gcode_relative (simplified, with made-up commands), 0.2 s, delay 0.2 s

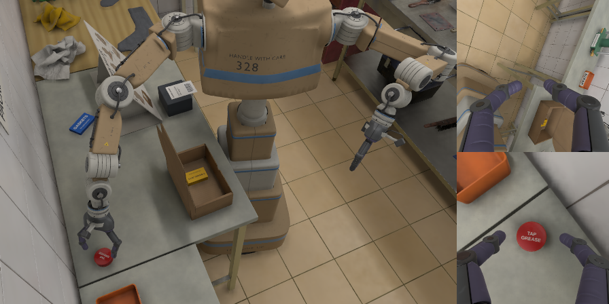R 545 -563 65, 40 -15 -91, -37 -93 -1, 77, tips 0 -47 146, 0 46 147. L 428 233 258, 42 -40 -82, 59 -57 58, 30, tips 0 23 146, 0 -23 146. Base. Camera 1036 -272 1189, -59 11 -80, 12 99 5

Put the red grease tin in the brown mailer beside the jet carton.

T1 G91 G1 X-0.2 Y0.1 Z-10.9 A0.0 B0.0 C0.0 S77.2
T2 G91 G1 X0.0 Y0.0 Z0.0 A0.0 B0.0 C0.0 S30.7
